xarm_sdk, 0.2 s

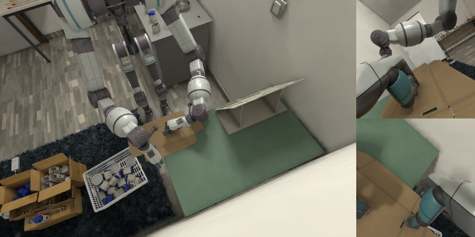R 719 -104 774, -34 -5 -94, 93 15 -34, 82, tips 22 7 153, 30 109 155, 6 109 154. L 619 8 775, 2 -55 -83, -4 83 -55, 0, tips 30 -54 100, 26 -61 154, 8 -54 93. Base. Camera 1081 0 1820, -45 9 -89, 36 93 -9
right.set_servo_cartesian([719.0, -104.4, 774.2, -160.2, -0.4, 98.9])
right.set_gripper_position(584)
right.move_thumb(21.6, 7.0, 153.2)
right.move_index(29.7, 108.9, 154.6)
right.move_middle(6.0, 109.3, 154.2)
left.set_servo_cartesian([618.8, 8.2, 774.6, -146.5, -0.1, -177.7])
left.set_gripper_position(0)
left.move_thumb(29.9, -54.1, 100.0)
left.move_index(25.6, -60.9, 153.9)
left.move_middle(8.3, -54.4, 93.2)
base.move(0.0, 0.0, 0.0)

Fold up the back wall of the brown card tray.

right.set_servo_cartesian([704.0, -103.6, 775.7, -160.8, -0.3, 98.9])
right.move_thumb(21.7, 6.9, 153.2)
right.move_index(29.7, 109.4, 154.6)
left.set_servo_cartesian([619.0, 5.5, 759.9, -147.0, -0.2, -177.5])
left.move_thumb(29.9, -54.3, 99.9)
left.move_index(25.0, -62.0, 153.7)
left.move_middle(8.5, -53.9, 93.7)
